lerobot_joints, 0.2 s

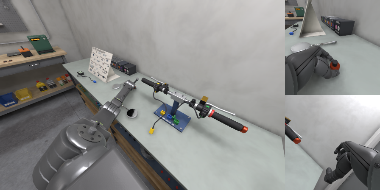R joints 19 102 -28 136 3 -26 95, 491 -290 241, 62 16 -77, 74 19 64, 31, tips 12 9 91, 13 69 91, 5 36 62, -8 34 55, -18 32 50. L joints 35 41 -1 49 6 -45 90, 613 644 13, 65 -1 -76, -1 -100 0, 14, tips 12 -20 105, 14 -57 106, 5 -36 57, -8 -34 51, -18 -33 46. Torso joints 731. Base. Head 43 40. Camera 115 59 551, 56 53 -64, 69 -73 0
{"right_j1.pos": 19.1, "right_j2.pos": 101.6, "right_j3.pos": -28.3, "right_j4.pos": 135.9, "right_j5.pos": 2.9, "right_j6.pos": -25.5, "right_j7.pos": 95.0, "right_grip.pos": 39, "right_thumb_x.pos": 12.4, "right_thumb_y.pos": 8.8, "right_thumb_z.pos": 91.3, "right_index_x.pos": 12.7, "right_index_y.pos": 69.4, "right_index_z.pos": 91.3, "right_middle_x.pos": 5.1, "right_middle_y.pos": 36.4, "right_middle_z.pos": 61.8, "right_ring_x.pos": -8.4, "right_ring_y.pos": 33.9, "right_ring_z.pos": 55.4, "right_little_x.pos": -18.1, "right_little_y.pos": 32.4, "right_little_z.pos": 49.9, "left_j1.pos": 35.5, "left_j2.pos": 40.9, "left_j3.pos": -1.1, "left_j4.pos": 48.6, "left_j5.pos": 5.7, "left_j6.pos": -44.5, "left_j7.pos": 89.9, "left_grip.pos": 18, "left_thumb_x.pos": 12.0, "left_thumb_y.pos": -19.8, "left_thumb_z.pos": 104.6, "left_index_x.pos": 13.7, "left_index_y.pos": -56.7, "left_index_z.pos": 105.5, "left_middle_x.pos": 5.1, "left_middle_y.pos": -36.4, "left_middle_z.pos": 57.4, "left_ring_x.pos": -8.2, "left_ring_y.pos": -33.9, "left_ring_z.pos": 51.1, "left_little_x.pos": -17.7, "left_little_y.pos": -33.1, "left_little_z.pos": 46.2, "t1.pos": 731.2, "forward.pos": 0.0, "left.pos": 0.0, "turn_left.pos": 0.0, "pan.pos": 43.4, "tilt.pos": 39.8}

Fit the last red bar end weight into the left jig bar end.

{"right_j1.pos": 19.1, "right_j2.pos": 101.6, "right_j3.pos": -28.3, "right_j4.pos": 135.9, "right_j5.pos": 2.9, "right_j6.pos": -25.5, "right_j7.pos": 95.0, "right_grip.pos": 39, "right_thumb_x.pos": 12.5, "right_thumb_y.pos": 8.8, "right_thumb_z.pos": 91.3, "right_index_x.pos": 12.7, "right_index_y.pos": 69.6, "right_index_z.pos": 91.4, "right_middle_x.pos": 5.1, "right_middle_y.pos": 36.4, "right_middle_z.pos": 61.9, "right_ring_x.pos": -8.4, "right_ring_y.pos": 33.9, "right_ring_z.pos": 55.4, "right_little_x.pos": -17.7, "right_little_y.pos": 32.5, "right_little_z.pos": 49.4, "left_j1.pos": 35.5, "left_j2.pos": 40.9, "left_j3.pos": -1.1, "left_j4.pos": 48.7, "left_j5.pos": 5.7, "left_j6.pos": -44.5, "left_j7.pos": 89.9, "left_grip.pos": 1, "left_thumb_x.pos": 14.7, "left_thumb_y.pos": -47.5, "left_thumb_z.pos": 94.7, "left_index_x.pos": 17.2, "left_index_y.pos": -29.1, "left_index_z.pos": 93.6, "left_middle_x.pos": 5.1, "left_middle_y.pos": -36.4, "left_middle_z.pos": 54.6, "left_ring_x.pos": -8.1, "left_ring_y.pos": -33.9, "left_ring_z.pos": 48.6, "left_little_x.pos": -17.8, "left_little_y.pos": -34.1, "left_little_z.pos": 43.7, "t1.pos": 731.2, "forward.pos": 0.0, "left.pos": -0.1, "turn_left.pos": 0.0, "pan.pos": 43.4, "tilt.pos": 39.8}
